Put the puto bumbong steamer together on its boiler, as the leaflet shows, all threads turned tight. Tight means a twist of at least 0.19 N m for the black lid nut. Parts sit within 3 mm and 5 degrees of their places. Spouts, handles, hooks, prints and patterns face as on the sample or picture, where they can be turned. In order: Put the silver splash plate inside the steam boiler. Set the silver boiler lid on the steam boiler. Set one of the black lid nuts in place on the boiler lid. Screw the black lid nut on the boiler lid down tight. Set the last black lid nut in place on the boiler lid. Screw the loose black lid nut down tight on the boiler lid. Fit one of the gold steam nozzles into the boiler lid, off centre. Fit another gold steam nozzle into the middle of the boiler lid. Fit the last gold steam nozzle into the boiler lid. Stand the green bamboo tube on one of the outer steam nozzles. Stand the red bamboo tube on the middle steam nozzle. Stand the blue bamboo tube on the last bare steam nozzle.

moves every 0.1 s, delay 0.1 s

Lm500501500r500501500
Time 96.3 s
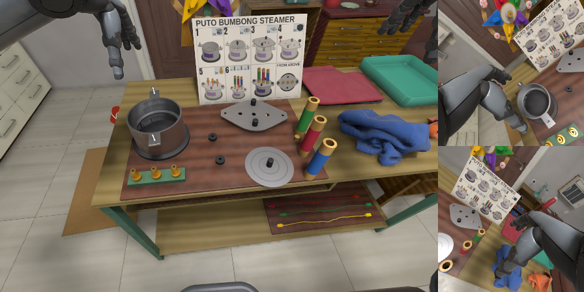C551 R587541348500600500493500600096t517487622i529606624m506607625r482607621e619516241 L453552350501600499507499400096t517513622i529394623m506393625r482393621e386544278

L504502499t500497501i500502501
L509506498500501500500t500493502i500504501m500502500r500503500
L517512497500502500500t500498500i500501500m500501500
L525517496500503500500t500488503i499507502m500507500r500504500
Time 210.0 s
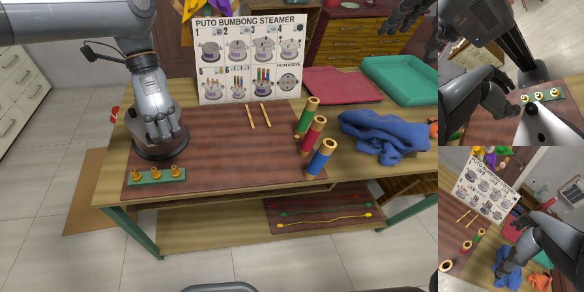C551 R588542348500600500493500600096t517487622i529606623m506607625r482607621e619516240 L464588332494599509448489585037t517480623i526426624m506427624r485427621e402519286

L506503494502482501500
L506505495502482501500
L507508495502482501500e495494491
L507511495502482501500
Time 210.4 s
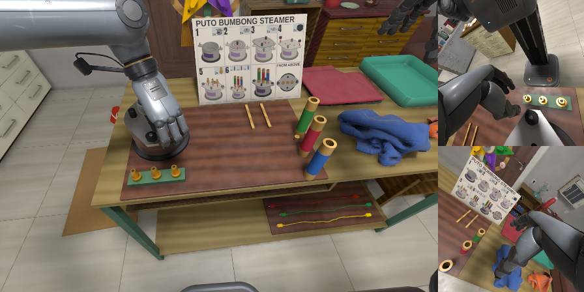C551 R588541348500600500493500600096t517487622i529606623m506607625r482607621e619516240 L467590330489599510427486567037t517480623i526426624m506427624r485427621e399517283

L506517494501482501500
L506524495501483501500
R499500500 L505533496501487501500t500496500i500502500m500501500
L503538498501491501500t500499500i500501500m500501500e502507506
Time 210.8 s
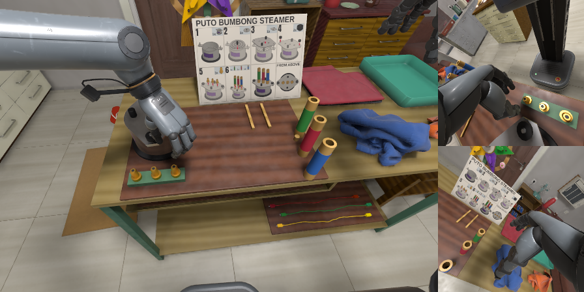C551 R587541348499600500493500600096t517487622i529606623m506607625r482607621e619516241 L470600328485599508413483547036t517479623i526427624m506427624r485427621e397518282

L502532499m500500501e503506507
L501521500m500499500
L500511499
hold
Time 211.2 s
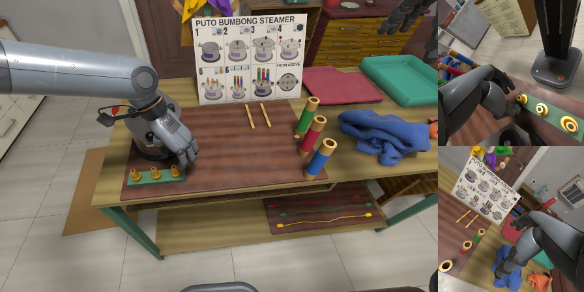C551 R587542348499600500493500600096t517487622i529606623m506607625r482607621e619516240 L470611327484598508412482543035t516479623i526427624m506427625r485427621e398521284

hold
hold
hold
L498503500
L496508499500499500500r500501500
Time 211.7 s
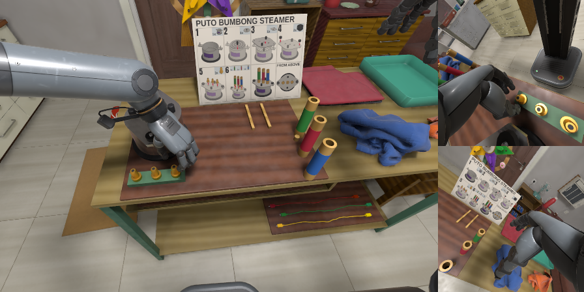C551 R587542348499600500493500600096t517487622i529606623m506607625r482607621e619516240 L470611327484598508412482544036t516479623i526427624m506426624r485427621e398521284

L496513498t501496500i500502500m500501500
L497515499t500498500m500502500r500502500
L499514500t500497500i500501500m500501500
L500511500t500492499i500504500m500503500
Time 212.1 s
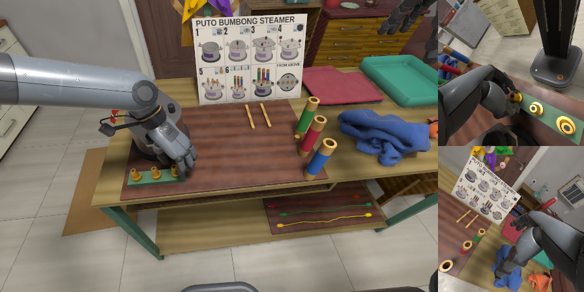C551 R587541348500600500493500600096t517487622i529606623m506607625r482607621e619516240 L468617327484598507411482543032t517477623i526429624m506428624r485428621e398523285

L500506500t500501500i500500501m500501500
Li500499500
hold
Lt500498500i500505499m500503500r500503500
